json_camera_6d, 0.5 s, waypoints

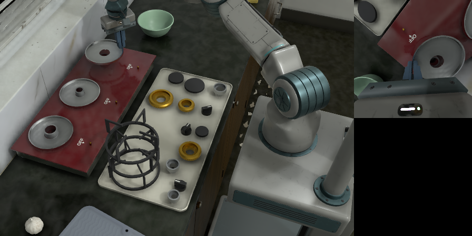R -202 -267 1519, 0 67 74, -86 38 -35, 3. Camera 1067, 1 -67 -74
{"arm": {"position": [-0.202, -0.267, 1.519], "rotation": [0.515, 0.633, -0.578, -0.857, 0.380, -0.348], "gripper": 0.003}}

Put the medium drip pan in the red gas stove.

{"arm": {"position": [-0.209, -0.266, 1.535], "rotation": [0.516, 0.639, -0.570, -0.857, 0.383, -0.346], "gripper": 0.000}}
